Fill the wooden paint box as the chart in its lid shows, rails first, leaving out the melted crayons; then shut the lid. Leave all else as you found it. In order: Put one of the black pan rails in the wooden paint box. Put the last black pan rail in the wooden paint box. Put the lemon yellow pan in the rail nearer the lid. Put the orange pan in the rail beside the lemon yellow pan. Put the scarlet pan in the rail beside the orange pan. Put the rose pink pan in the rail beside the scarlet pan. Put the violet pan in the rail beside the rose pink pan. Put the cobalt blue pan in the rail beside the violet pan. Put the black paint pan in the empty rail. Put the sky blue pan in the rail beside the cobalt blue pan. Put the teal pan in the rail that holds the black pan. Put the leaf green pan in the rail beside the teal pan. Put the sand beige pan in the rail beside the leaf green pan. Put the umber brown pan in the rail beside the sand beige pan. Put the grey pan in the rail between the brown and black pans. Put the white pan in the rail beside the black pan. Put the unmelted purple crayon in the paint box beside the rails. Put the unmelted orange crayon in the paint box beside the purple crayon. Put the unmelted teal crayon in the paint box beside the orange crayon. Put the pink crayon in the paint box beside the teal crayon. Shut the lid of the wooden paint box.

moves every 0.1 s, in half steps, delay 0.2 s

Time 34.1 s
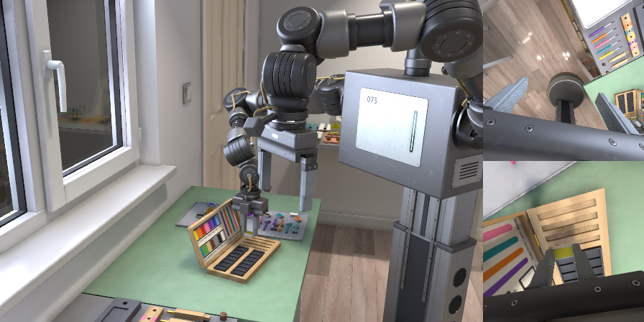C517 R506679611500600500589500455030e498581667 L521583447500600500446500584110e584506451

R444500396500498500500
R446500398500498500500
R451504406500498500500
R457510419
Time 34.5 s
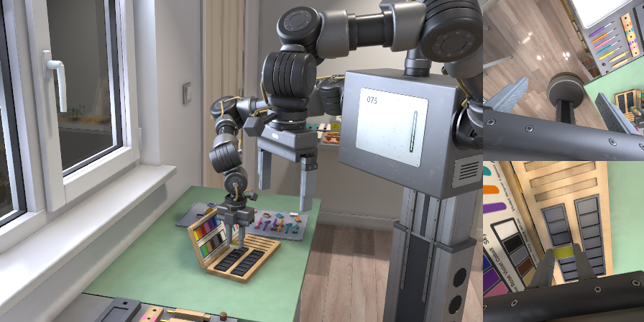C517 R495680590500600500590500456030e487585647 L521583447500600500446500584110e584506451

R468518439
R481520463
R491520484
R496512496
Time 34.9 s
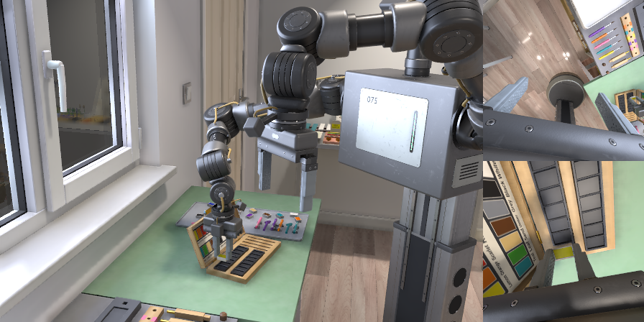C517 R487682575501600500590500456030e483588631 L521583447500600500446500584110e584506451

hold
hold
hold
R502502500500498500500
R504504498
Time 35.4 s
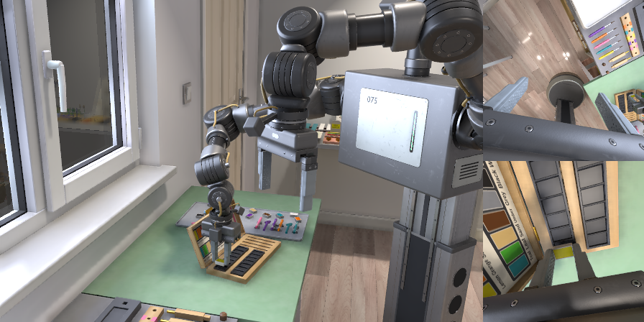C517 R486684574500600500590500456030e483590628 L521583447500600500446500584110e584506451

R502508498
R500510500
R500510500
R502510500
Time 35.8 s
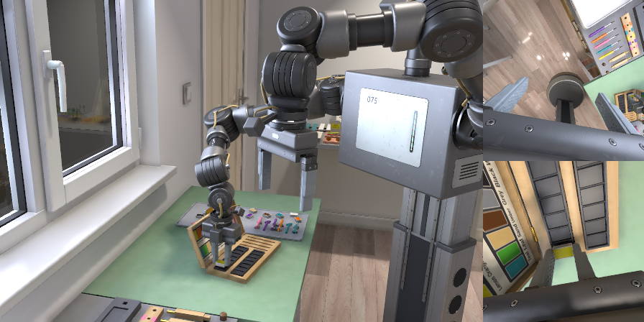C517 R486685573500600500590500457030e483590628 L521583447500600500446500584110e584506451

R500508500
R500506500e498496498
hold
hold
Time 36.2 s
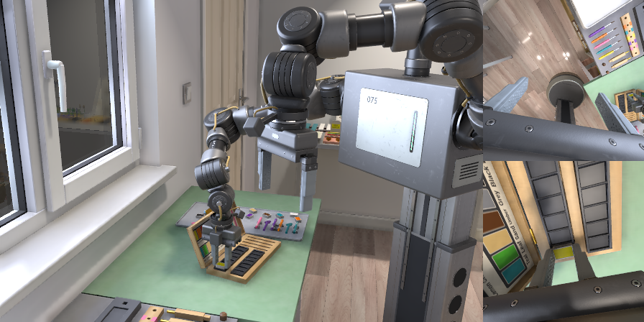C517 R486687573500600500590500457030e484591628 L521583447500600500446500584110e584506451

hold
R500500500500500500505
hold
R500498500
hold
